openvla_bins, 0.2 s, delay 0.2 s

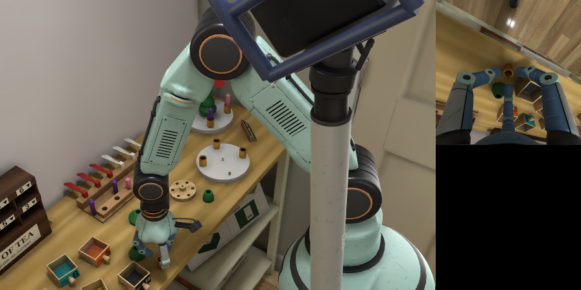R -138 259 1206, -1 76 65, -62 51 -60, 32, tips 0 -24 146, 21 12 146, -21 12 146. Base. Camera 1815, 1 -76 -65

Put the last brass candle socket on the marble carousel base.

128 133 133 128 128 128 43 128 130 128 126 127 128 130 127 128 128 128 128
